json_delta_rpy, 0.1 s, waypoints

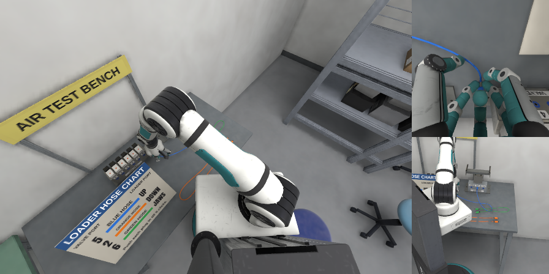R 393 465 906, 5 6 -100, 9 99 6, 45, tips 0 -60 146, 22 -7 147, 7 8 150, 12 -17 93, -9 -4 148. Base. Camera 7 188 1797, 48 -2 -88, -4 -100 0

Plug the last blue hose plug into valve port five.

{"arm": {"position": {"x": -52.2, "y": 55.1, "z": -7.5}, "rotation": {"roll": 0.3, "pitch": 0.0, "yaw": 0.4}, "grip": 0.26, "index": {"index_x": -0.1, "index_y": 0.0, "index_z": 0.4}, "middle": {"middle_x": -4.2, "middle_y": -4.6, "middle_z": -3.3}, "ring": {"ring_x": 0.2, "ring_y": -0.4, "ring_z": 0.6}, "little": {"little_x": 4.9, "little_y": 4.1, "little_z": -2.6}}}
